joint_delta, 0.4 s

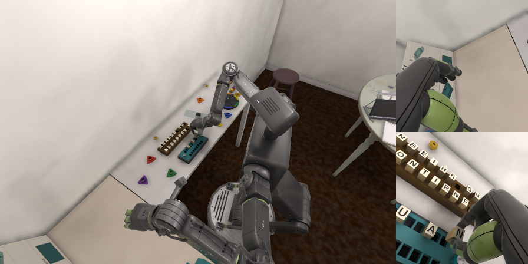R joints 112 35 -122 132 -127 80 -60, 418 -137 73, 4 -1 -100, 96 -27 4, 6, tips 15 31 124, 16 59 125, 6 44 64, -10 41 57, -22 41 51. L joints 29 109 7 94 109 -87 6, 349 492 379, 0 0 -100, -100 0 0, 96, tips 15 12 123, 21 -106 124, 4 -106 125, -13 -107 122, -28 -104 102. Torso joints 345. Base. Camera 131 643 1087, 21 -60 -77, -94 -33 0

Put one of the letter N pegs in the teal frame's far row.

R495494496508490500514494t501516495i502484494m500500499r500502499l500500500 B500500500
